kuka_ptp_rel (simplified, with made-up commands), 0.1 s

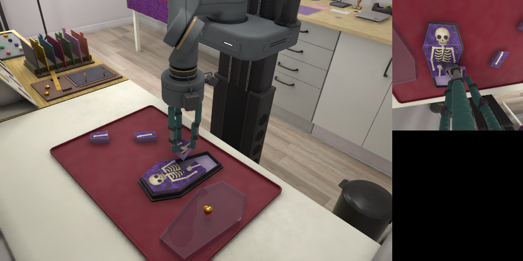R joints 17 -65 46 106 -8 34 3, 456 232 76, -1 -1 -100, 60 -80 0, 42. Torso joints 888. Camera 874 706 585, -56 -57 -60, -73 68 4

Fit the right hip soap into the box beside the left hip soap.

PTP_REL {A1 -0.55, A2 0.37, A3 0.73, A4 -1.28, A5 -0.33, A6 0.81, A7 2.09}
GRIP(32.7)
